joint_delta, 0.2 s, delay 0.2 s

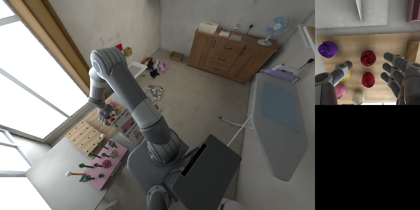R joints 5 47 18 105 -36 37 -78, 584 89 868, 0 -1 -100, -15 99 -1, 80, tips 0 -52 176, 30 50 178, 0 51 178, -30 50 178. Torso joints 837. Base. Camera -9 106 1695, 41 -40 -82, -70 -71 0

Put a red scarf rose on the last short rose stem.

R492524488499496473517471t500516499i500484499m500484500r500484500 B500500500
